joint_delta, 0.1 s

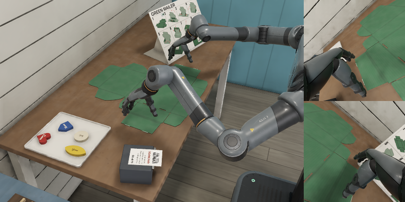R joints 46 53 -40 99 47 -81 51, 656 -233 858, -12 2 -99, 99 -11 -12, 96, tips 17 -13 122, 29 106 123, 6 107 125, -18 107 121. L joints 39 48 -26 98 44 -84 33, 653 263 869, -12 0 -99, -99 2 12, 96, tips 17 13 122, 29 -106 123, 6 -107 125, -18 -107 121. Torso joints 543. Base. Camera 220 1181 1682, 31 -74 -60, -92 -39 1

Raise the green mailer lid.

R502484489468491516498500t500500500i500500500m500500500r500500500 L563438448390476535494500t500500500 B500500500
